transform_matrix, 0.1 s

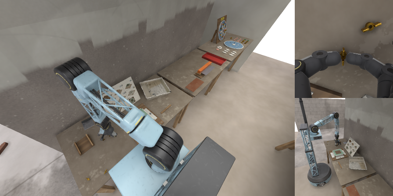R 550 125 27, 5 3 -100, 86 51 5, 7, tips 0 -17 158, 30 100 173, 0 13 160, -30 100 174. Base. Head -43 50. Camera -3 152 1081, 47 -44 -77, -68 -73 0
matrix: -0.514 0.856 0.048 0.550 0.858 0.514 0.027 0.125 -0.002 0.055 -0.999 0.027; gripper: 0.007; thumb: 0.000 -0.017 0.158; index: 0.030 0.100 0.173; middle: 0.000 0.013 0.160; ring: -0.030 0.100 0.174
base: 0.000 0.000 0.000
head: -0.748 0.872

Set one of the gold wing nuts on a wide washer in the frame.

matrix: -0.468 0.883 0.048 0.532 0.884 0.467 0.024 0.089 -0.001 0.054 -0.999 0.050; gripper: 0.000; thumb: 0.000 -0.015 0.156; middle: 0.000 0.008 0.157
